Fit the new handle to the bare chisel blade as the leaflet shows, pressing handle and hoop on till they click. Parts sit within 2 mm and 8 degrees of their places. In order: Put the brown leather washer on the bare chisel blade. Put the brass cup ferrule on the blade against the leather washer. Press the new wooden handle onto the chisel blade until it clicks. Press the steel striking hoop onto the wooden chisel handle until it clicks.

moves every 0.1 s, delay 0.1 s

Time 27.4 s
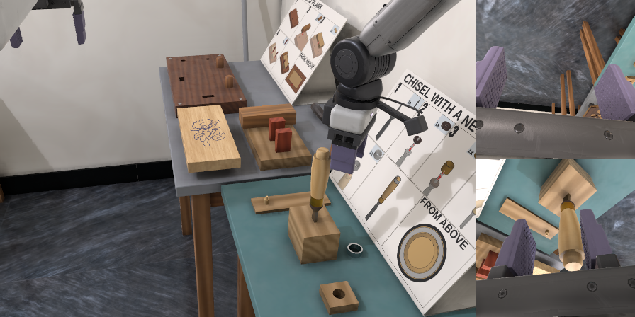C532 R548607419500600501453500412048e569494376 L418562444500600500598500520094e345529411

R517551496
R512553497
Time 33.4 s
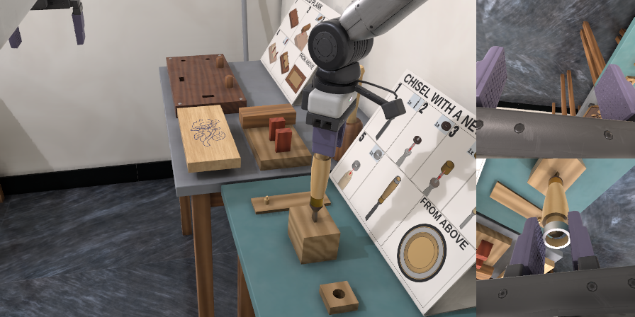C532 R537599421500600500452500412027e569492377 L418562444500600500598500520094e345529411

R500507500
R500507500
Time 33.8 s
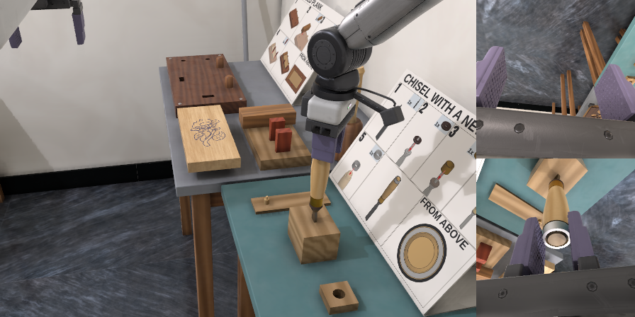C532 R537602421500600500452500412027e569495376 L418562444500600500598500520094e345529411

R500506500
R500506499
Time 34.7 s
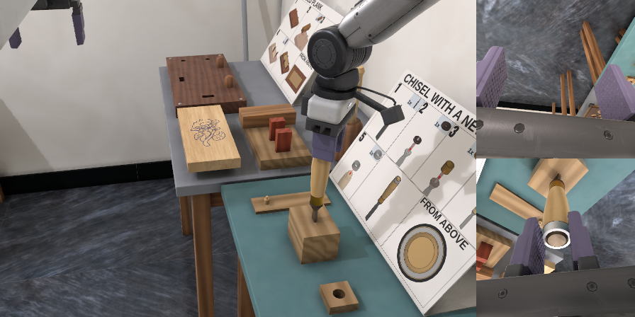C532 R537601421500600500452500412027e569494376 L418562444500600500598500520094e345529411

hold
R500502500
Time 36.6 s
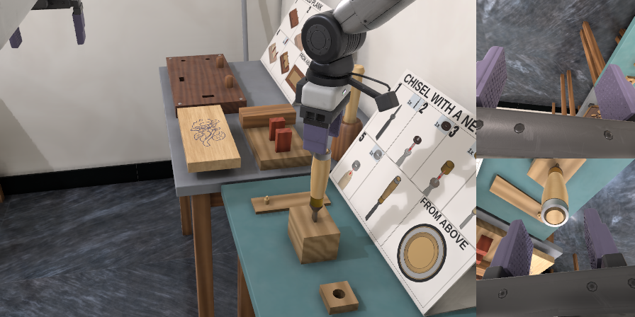C532 R533595423500600500452500412059e569492377 L418562444500600500598500520094e345529411

R469473517
R474480514
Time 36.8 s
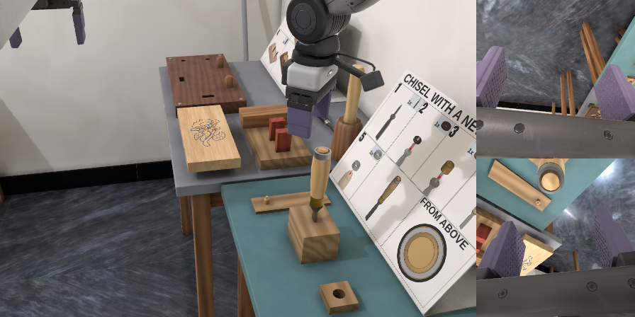C532 R527589426500600500452500412077e569491378 L418562444500600500598500520094e345529411

R482487510
R491493505
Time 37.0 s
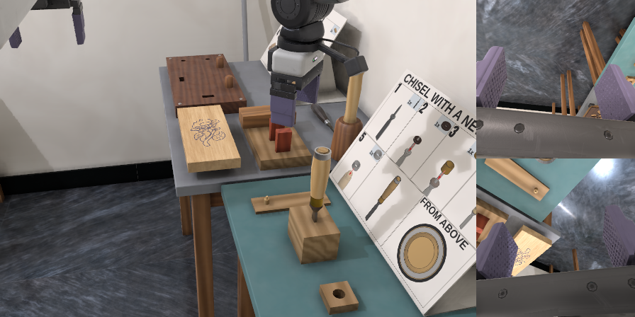C532 R522585429500600500452500412094e569494378 L418562444500600500598500520094e345529411

R497498502
hold
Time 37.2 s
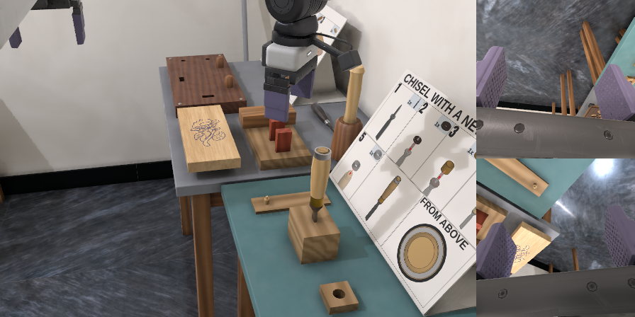C532 R520584430500600500452500412094e568496378 L418562444500600500598500520094e345529411

hold
hold
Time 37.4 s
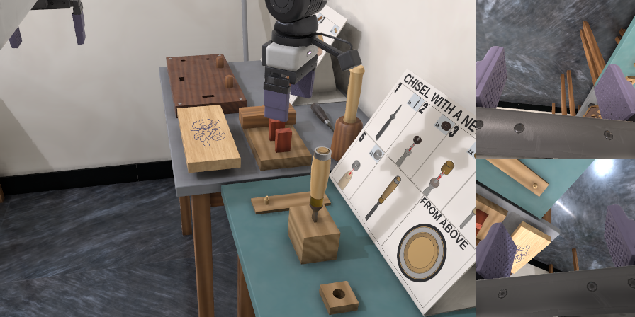C532 R520584430500600500452500412094e568497378 L418562444500600500598500520094e345529411

hold
hold
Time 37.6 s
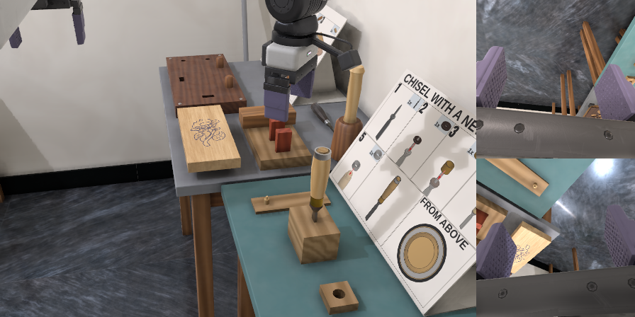C532 R520584430500600500452500412094e568497378 L418562444500600500598500520094e345529411

hold
hold
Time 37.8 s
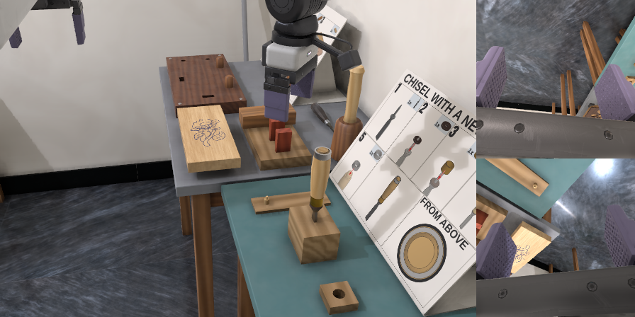C532 R521584430500600500452500412094e568497378 L418562444500600500598500520094e345529411

hold
hold
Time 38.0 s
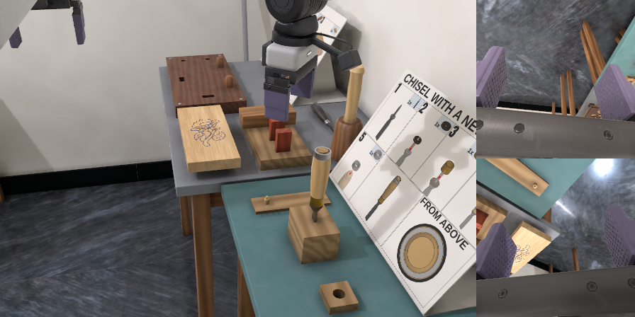C532 R521584430500600500452500412094e568497378 L418562444500600500598500520094e345529411

done
